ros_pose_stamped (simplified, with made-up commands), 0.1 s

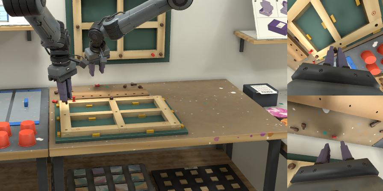R 427 -94 83, 41 -12 -90, -3 99 -15, 36. L 145 141 95, 5 -10 -99, -50 86 -11, 14. Base. Camera -1243 595 608, 83 -46 -33, -48 -88 2
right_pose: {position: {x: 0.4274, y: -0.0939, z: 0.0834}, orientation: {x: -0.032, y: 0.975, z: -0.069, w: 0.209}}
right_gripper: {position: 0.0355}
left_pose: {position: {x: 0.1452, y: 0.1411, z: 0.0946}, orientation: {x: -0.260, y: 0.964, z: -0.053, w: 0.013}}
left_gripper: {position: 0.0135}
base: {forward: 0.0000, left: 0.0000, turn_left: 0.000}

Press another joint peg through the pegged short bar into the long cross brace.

right_pose: {position: {x: 0.4419, y: -0.0969, z: 0.0655}, orientation: {x: 0.063, y: 0.967, z: -0.057, w: 0.239}}
left_pose: {position: {x: 0.1370, y: 0.1529, z: 0.0833}, orientation: {x: -0.258, y: 0.966, z: -0.006, w: 0.000}}
left_gripper: {position: 0.0005}
base: {forward: 0.0000, left: -0.0001, turn_left: 0.000}
